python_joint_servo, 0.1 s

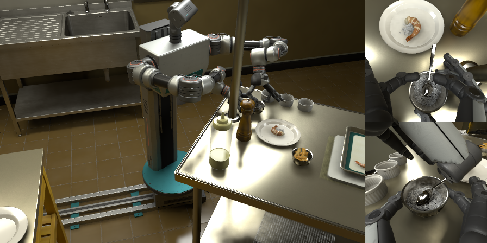R joints 100 0 -102 119 -160 85 13, 508 146 37, 85 44 -29, 47 -88 3, 76, tips 0 -49 145, 23 85 142, 0 45 147, -23 84 142. L joints 87 50 -70 115 -101 75 -61, 548 140 79, 48 -35 -81, -59 -81 0, 22, tips 0 21 129, 23 -103 129, 0 -19 130, -23 -100 131. Torso joints 637. Base. Camera 1434 -1106 1058, -62 51 -60, 64 77 0
right.servo_j([1.749, 0.006, -1.773, 2.079, -2.792, 1.492, 0.219])
right.gripper.move(0.076)
right.move_thumb(0.000, -0.049, 0.145)
right.move_index(0.023, 0.085, 0.142)
right.move_middle(0.000, 0.045, 0.147)
right.move_ring(-0.023, 0.084, 0.142)
left.servo_j([1.522, 0.871, -1.226, 2.006, -1.769, 1.302, -1.062])
left.gripper.move(0.022)
left.move_thumb(0.000, 0.021, 0.129)
left.move_index(0.023, -0.103, 0.129)
left.move_middle(0.000, -0.019, 0.130)
left.move_ring(-0.023, -0.100, 0.131)
torso.move(0.637)
base.move(0.000, 0.000, 0.000)

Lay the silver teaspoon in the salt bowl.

right.servo_j([1.751, 0.006, -1.770, 2.079, -2.789, 1.492, 0.218])
right.gripper.move(0.077)
right.move_thumb(0.000, -0.051, 0.145)
right.move_index(0.023, 0.086, 0.142)
right.move_middle(0.000, 0.046, 0.147)
right.move_ring(-0.023, 0.085, 0.141)
left.servo_j([1.571, 0.873, -1.205, 1.932, -1.701, 1.334, -1.135])
left.gripper.move(0.040)
left.move_thumb(0.000, 0.029, 0.130)
left.move_middle(0.000, -0.027, 0.130)
left.move_ring(-0.023, -0.103, 0.129)
torso.move(0.636)
